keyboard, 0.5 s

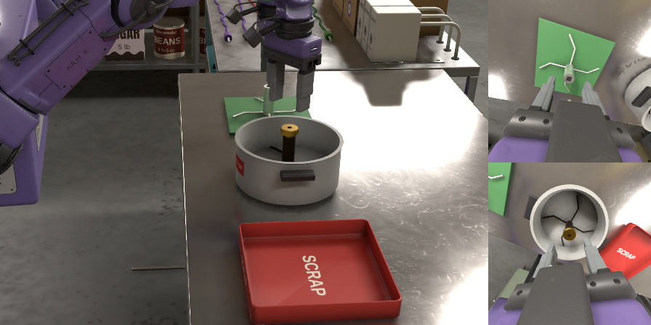R 93 550 1263, -1 100 0, 71 0 -70, 54. L 69 615 1563, 0 100 0, 17 0 -98, 54. Base. Camera 1616, 1 48 88, 100 -2 0

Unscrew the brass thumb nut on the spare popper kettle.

R> f14
